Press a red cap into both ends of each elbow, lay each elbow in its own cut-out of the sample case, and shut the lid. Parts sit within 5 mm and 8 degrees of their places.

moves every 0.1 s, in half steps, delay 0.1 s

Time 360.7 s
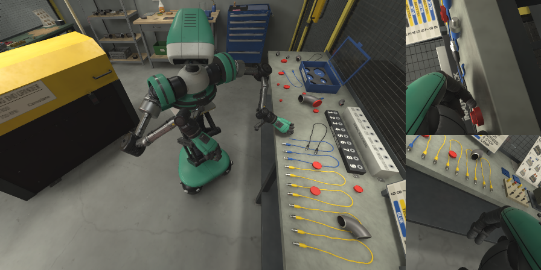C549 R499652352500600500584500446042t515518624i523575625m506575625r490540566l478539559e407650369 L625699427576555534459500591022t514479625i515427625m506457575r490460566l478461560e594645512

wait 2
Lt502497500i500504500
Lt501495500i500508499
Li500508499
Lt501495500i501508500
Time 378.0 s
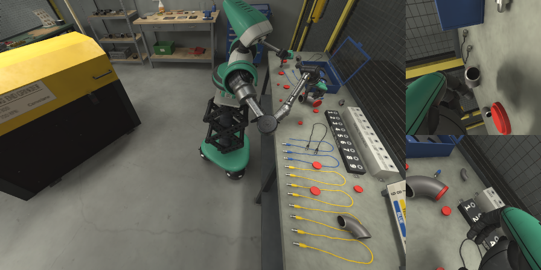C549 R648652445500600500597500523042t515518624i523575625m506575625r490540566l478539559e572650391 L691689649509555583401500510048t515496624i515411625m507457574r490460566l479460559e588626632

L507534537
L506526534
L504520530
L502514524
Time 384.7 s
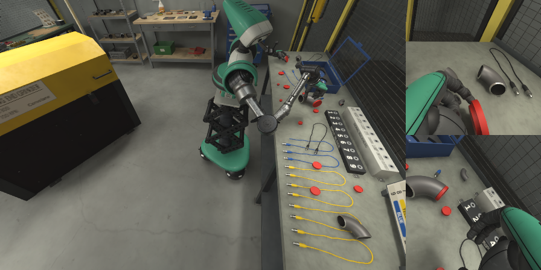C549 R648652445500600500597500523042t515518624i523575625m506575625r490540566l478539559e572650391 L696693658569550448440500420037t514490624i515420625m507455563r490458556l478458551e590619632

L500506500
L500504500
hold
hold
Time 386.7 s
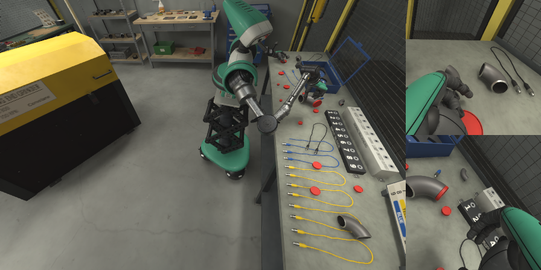C549 R648652445500600500597500523042t515518624i523575625m506575625r490540566l478539559e572650391 L695694659569550448440500420052t515499624i515408626m507456574r490460565l478460557e590621632

L483490511
L479486517l501500501
L477484518
L477476516l501501501
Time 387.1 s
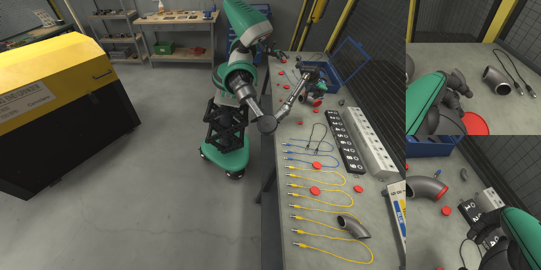C549 R648652445500600500597500523042t515518624i523575625m506575625r490540566l478539559e572650391 L691691662569550448440500420052t515499624i515408626m507456574r490460566l479460559e590616631

L477462514
L477448514
L481438513e509440481
L485442509
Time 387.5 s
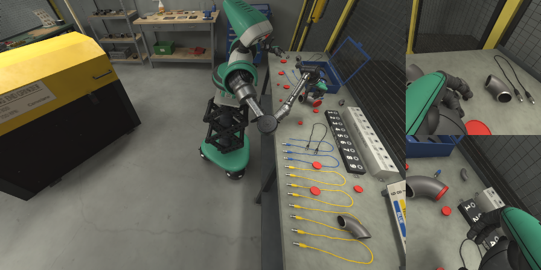C549 R648652445500600500597500523042t515518624i523575625m506575625r490540566l478539559e572650391 L686681665570550448440500420052t515499624i515408626m507456574r490460566l479461560e592604628

L489458507
L494474506
hold
hold
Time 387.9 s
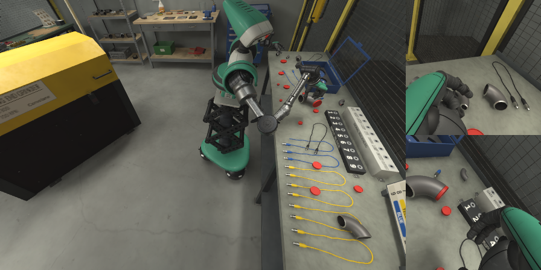C549 R648652445500600500597500523042t515518624i523575625m506575625r490540566l478539559e572650391 L685675667569550448440500420052t515499624i515408626m507456574r490460566l479461560e592599627

hold
Li501499500m500500501
Lt500503500i503496500m499499512
Lt500508500i505491500m498487534
Lt501511499i506490499m499457547
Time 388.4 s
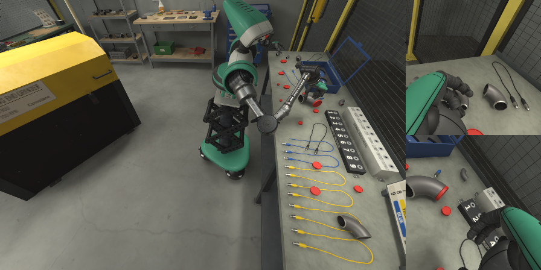C549 R648652445500600500597500523042t515518624i523575625m506575625r490540566l478539559e572650391 L685675667569550448440500420055t515501624i517405626m506456582r490460566l479461560e592599627

Lt501510499i506492499m501443537
Lm502453516
Lm501475501
hold
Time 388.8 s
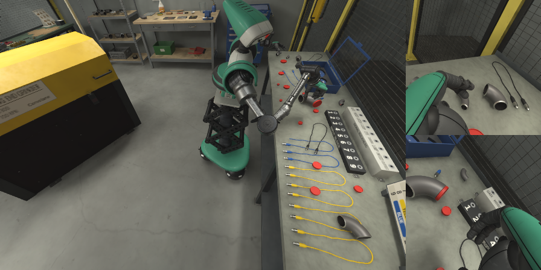C549 R648652445500600500597500523042t515518624i523575625m506575625r490540566l478539559e572650391 L685675667569550448440500420096t515512623i523395625m506399626r490460566l479461560e592599627

hold
Lm500499500
hold
L502502498502500502500
L506508498504498502500
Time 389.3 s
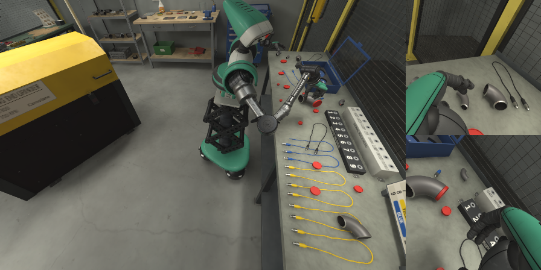C549 R648652445500600500597500523042t515518624i523575625m506575625r490540566l478539559e572650391 L685675667569550448440500420096t516512623i524395624m506394625r490460566l479461560e592599627

L512514497508498505500e494508506
L518520497511496509500e489514509
L522522496513496511500e489516509
L527526492517496513500e489520509
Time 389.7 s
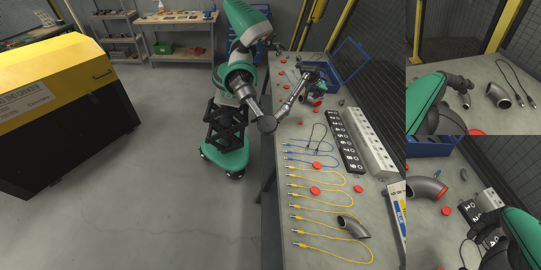C549 R648652445500600500597500523042t515518624i523575625m506575625r490540566l478539559e572650391 L688679666568557453442502419096t516512623i524395624m506394625r490460566l479461560e591601628

L531526490521496517500e489524511
L533524488523496520500e489528511
L533516488525496520500e491532513
L533508488524498524500e491536509
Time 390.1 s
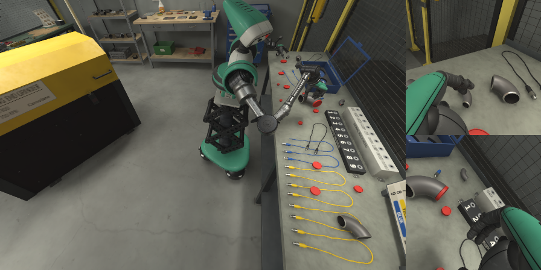C549 R648652445500600500597500523042t515518624i523575625m506575625r490540566l478539559e572650391 L695685664561571464443508418096t516512623i524395624m506394625r490460566l479461560e589606630

L531500488526498526500e493538510
L527490492526498526500e495538508
L523482492524496526500e500540506
L515472493522496528500e502540504
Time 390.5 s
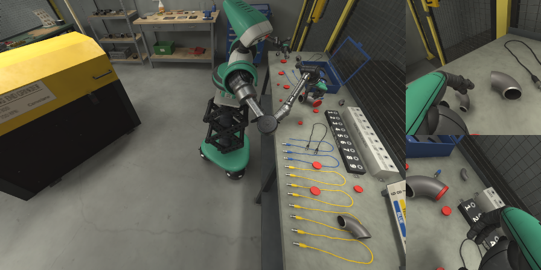C549 R648652445500600500597500523042t515518624i523575625m506575625r490540566l478539559e572650391 L701684662544588482442513420096t516512623i524395624m506394625r490460566l479461560e587616632

L507468492520498529500e506542502
L499462492518498529500
L490460493516496529500
L484460495512496529500
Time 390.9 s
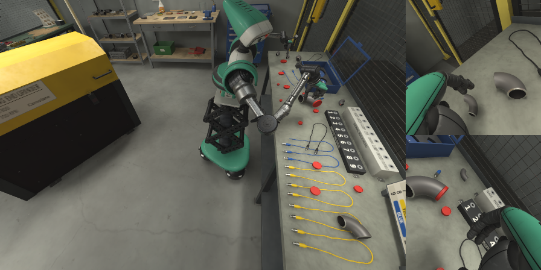C549 R648652445500600500597500523042t515518624i523575625m506575625r490540566l478539559e572650391 L701678661527596494440512421096t516512623i524395624m506394625r490460566l479461560e588622632

L480460495506498526500
L478464494504498524500
L476468492503498520500
L478472492501498518500e510514495
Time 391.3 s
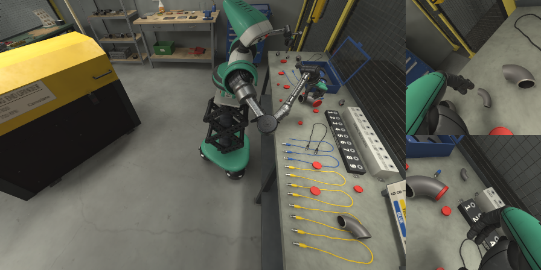C549 R648652445500600500597500523042t515518624i523575625m506575625r490540566l478539559e572650391 L695669660508600500440505420096t516512623i524395624m506394625r490460566l479461560e592629631

L480478495499500514500e512518495
L486486495499500510500
L490492497500500506500
hold
